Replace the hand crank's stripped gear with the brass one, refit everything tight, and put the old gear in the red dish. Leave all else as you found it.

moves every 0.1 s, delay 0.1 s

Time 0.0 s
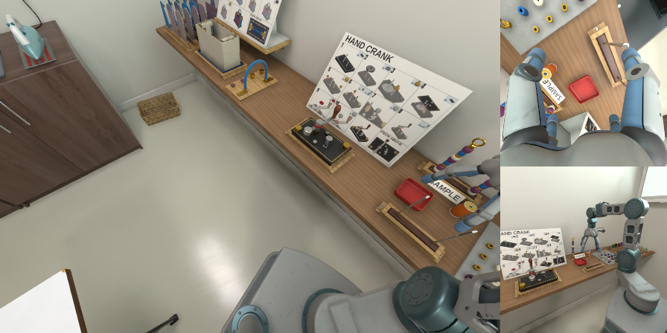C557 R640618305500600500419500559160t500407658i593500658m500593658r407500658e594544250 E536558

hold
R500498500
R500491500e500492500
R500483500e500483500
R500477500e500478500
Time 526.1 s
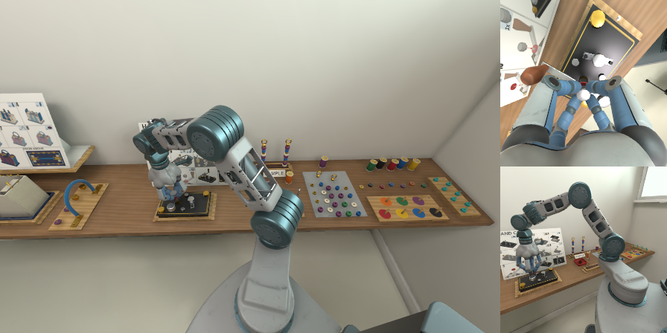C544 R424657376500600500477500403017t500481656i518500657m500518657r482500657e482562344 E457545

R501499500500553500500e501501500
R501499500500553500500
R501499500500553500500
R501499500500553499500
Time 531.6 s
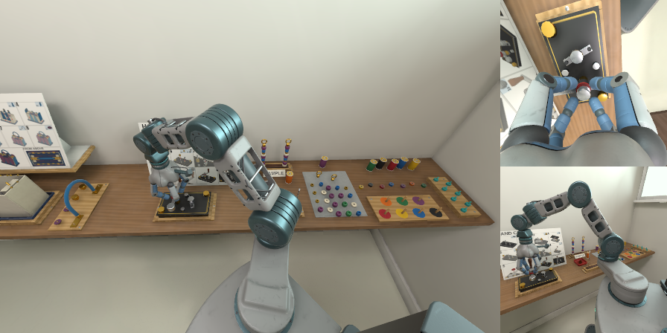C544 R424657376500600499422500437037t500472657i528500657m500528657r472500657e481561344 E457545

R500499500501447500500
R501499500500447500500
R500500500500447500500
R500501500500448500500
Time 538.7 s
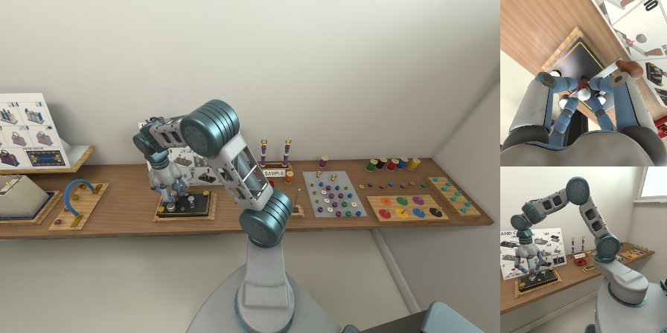C544 R424656376500600500600500506037t500472657i527500657m500528657r472500657e479558343 E457545

R501500500500453500500
R501500500500448500500
R500500500500447500500
R500500500500447500500
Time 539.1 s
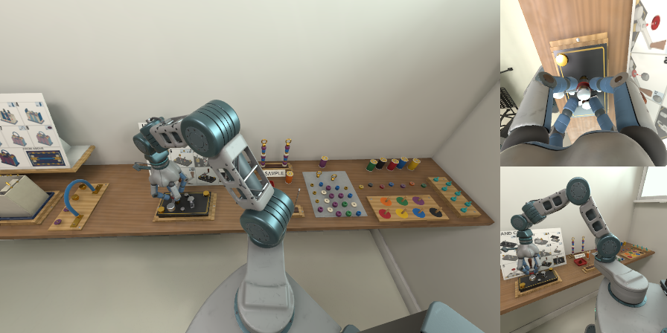C544 R424656376500600500572500569037t500472657i527500657m500529658r472500657e479558343 E457545

R500500500500447500500e503504501
R500500500500447500500
R500500500500447500500
R499500500500447500500
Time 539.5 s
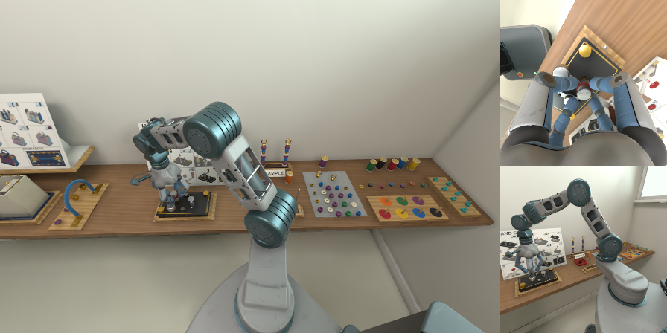C544 R424657376500600500501500600037t500472657i527500657m500529658r472500657e480560343 E457545

R500499500500447500500
R501499500500447500500
R500500500500447500500
R500500500500447500500e502504501
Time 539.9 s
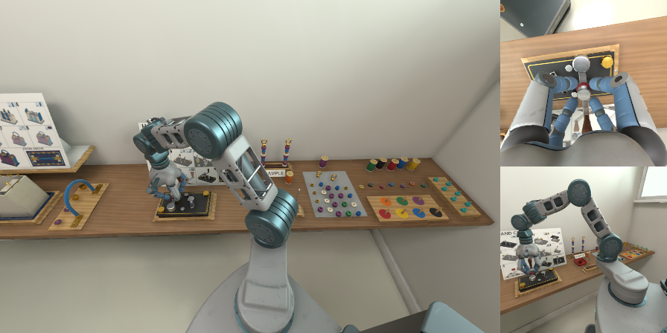C544 R424656376500600500430500571037t500472657i527500657m500529658r472500657e481560343 E457545

R500500500500447500500
R501500500500448500500
R499500500500447500500
R499500500500447500500
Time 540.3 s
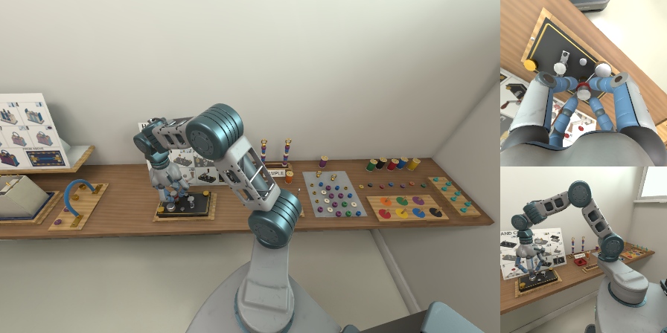C544 R424656376500600500400500501037t500472657i527500657m500529658r472500657e481561344 E457545

R500500500500447500500
R500500500501447500500
R500500499501447500500e501503499
R500500499500448500500
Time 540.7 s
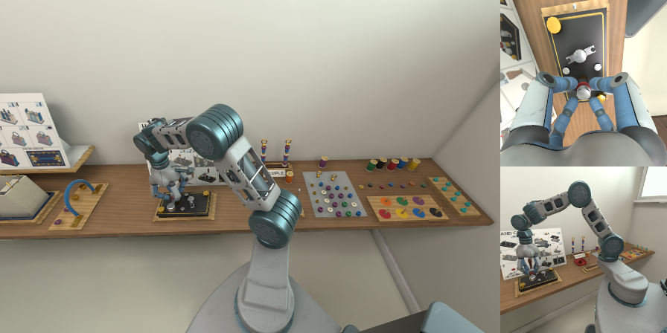C544 R424656376500600500429500429037t500472657i527500657m500529658r472500657e481561344 E457545

R500500500500448500500
R500500501500447500500
R500500500500447500500
R501500500500447500500
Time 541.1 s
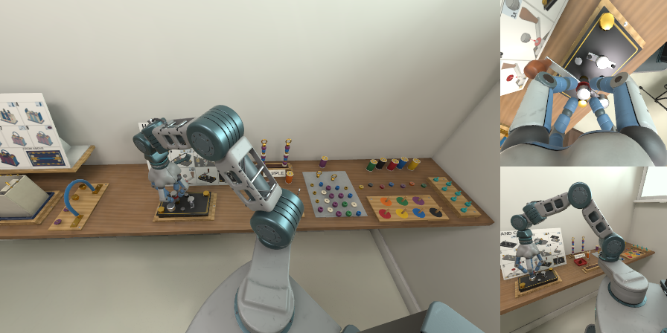C544 R424656376500600500500500400037t500472657i527500657m500529658r472500657e482562344 E457545

R500500500501447500500e501503499
R500500500501447500500
R500499500500459500500
R500500500500480500500
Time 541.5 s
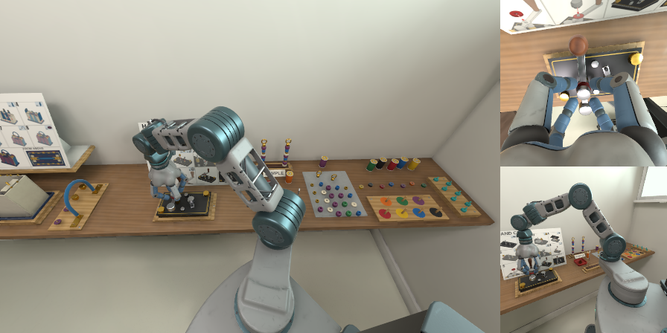C544 R424656376500600500569500428037t500472657i527500657m500529658r472500657e482563344 E457545

R500500500
hold
hold
Rt500504500i496500500m500495500r504500500
hold
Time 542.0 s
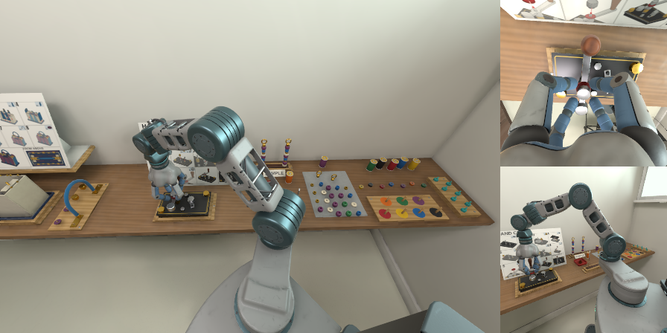C544 R424656376500600500576500435037t500472657i527500657m500529658r472500657e482562343 E457545

Rt500504500m500495499r505500500
Rt500504500i496500500m500494499r505500500
Rt500504500m500495500r505500500
Rt500504500i496500500m500496500r505500500
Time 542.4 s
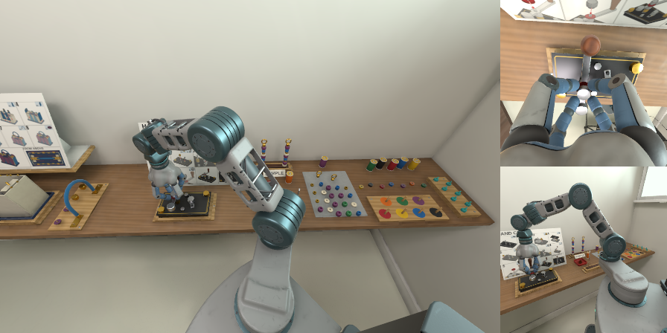C544 R424656376500600500576500435026t500477657i523500657m500523657r477500657e482562343 E457545

Rt500504500i496500500m500501500r505500500
Rt500505498i493500497m500492497r508500497
Rt500515491i476500486m500474485r524500485
Rt500525484i462500473m500461472r538500472
R500499500500511500500t500527482i459500469m500459468r541500468
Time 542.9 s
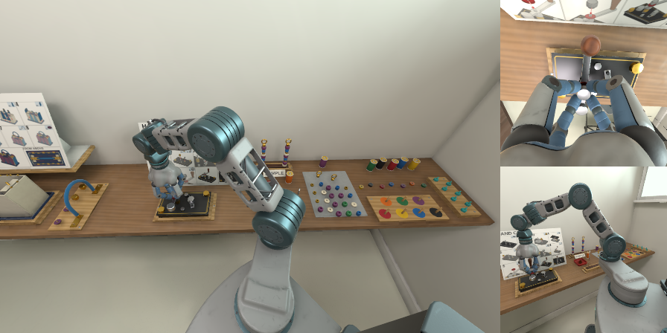C544 R424656376500600500576500435019t500481657i520500657m500519657r482500657e482563343 E457545

R500498500500532500500i460500469r539500469
R500498500500547500500
R500498500500552500500
R501498500500552500500e502500500
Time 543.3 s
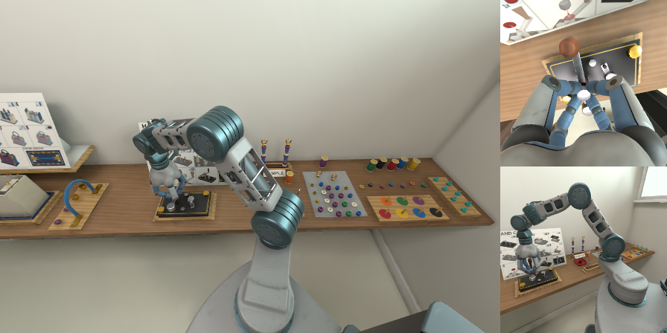C544 R424657376500600500544500410017t500482656i519500656m500518656r483500656e482562344 E457545

R501498500501552500500
R501498500501552500500
R500498499500553500500
R500498499500553500500
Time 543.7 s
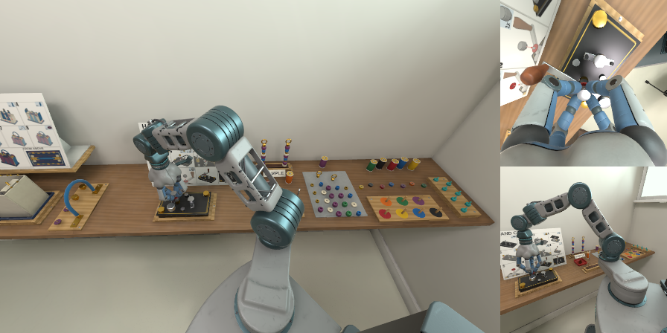C544 R424657376500600500469500405017t500482656i518500656m500518656r482500656e482562343 E457545

R500498499500552500500
R500498499500552500500e501502500
R500498499500552500500
R500498499500552500500
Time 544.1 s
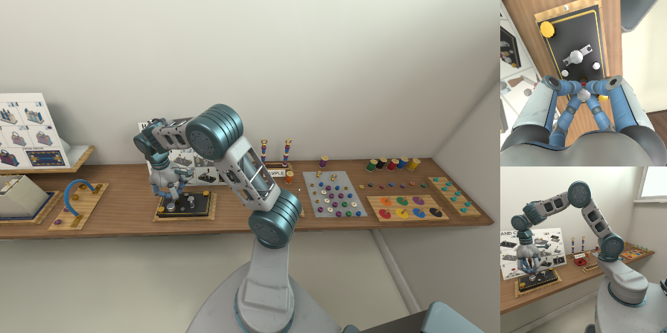C544 R424657376500600500411500454017t500482656i518500656m500518656r482500656e482561343 E457545

R500498499500552500500
R500498499500552500500
R500498499500552500500
R500498499499553500500
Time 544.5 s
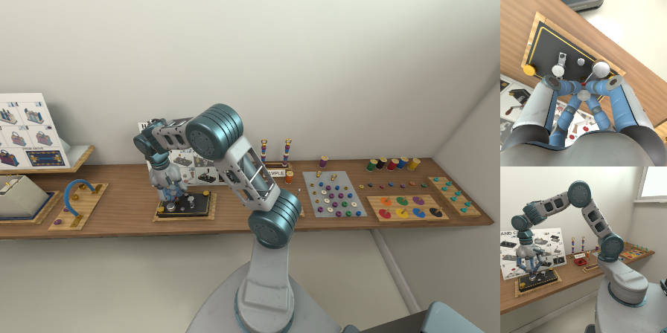C544 R424657376500600500404500530017t500482656i518500656m500518656r482500656e481561343 E457545

R500498499499553500500
R500498499500552500500
R500498499500552500500e500501500
R500498500500552500500
